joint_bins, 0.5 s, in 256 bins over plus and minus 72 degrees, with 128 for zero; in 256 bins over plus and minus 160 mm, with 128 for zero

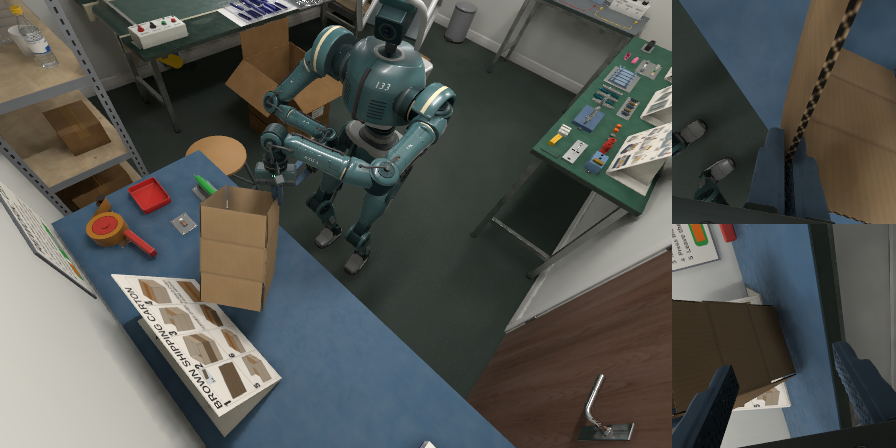R joints 30 33 -92 129 -40 -93 -3, 366 -67 106, 93 6 -36, -36 0 -93, 70. L joints 84 10 -74 73 67 -107 -79, 547 51 233, 14 18 -97, 68 -73 -3, 3. Torso joints 432. Base. Camera 932 534 1019, -47 -32 -82, -68 72 11

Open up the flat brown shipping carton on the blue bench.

128 128 128 128 128 128 128 161 133 129 136 101 145 130 132 0 128 128 128 128
